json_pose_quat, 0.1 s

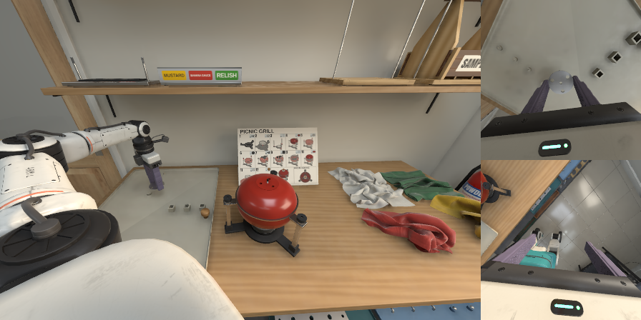R 336 -161 1258, 0 0 -100, 0 -100 0, 128. L 206 753 933, 0 1 -100, 19 -98 -1, 62. Base. Head 50 30. Camera 128 69 1387, 56 66 -50, 77 -64 0
{"right": {"position": [0.336, -0.161, 1.258], "rotation": [0.001, 1.000, 0.000, 0.000], "gripper": 0.128}, "left": {"position": [0.206, 0.753, 0.933], "rotation": [0.005, -0.996, -0.094, -0.001], "gripper": 0.062}, "base": [0.000, 0.000, 0.000], "head": [0.873, 0.522]}

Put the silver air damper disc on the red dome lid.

{"left": {"position": [0.233, 0.712, 0.951], "rotation": [-0.001, -0.998, -0.055, -0.001], "gripper": 0.052}}
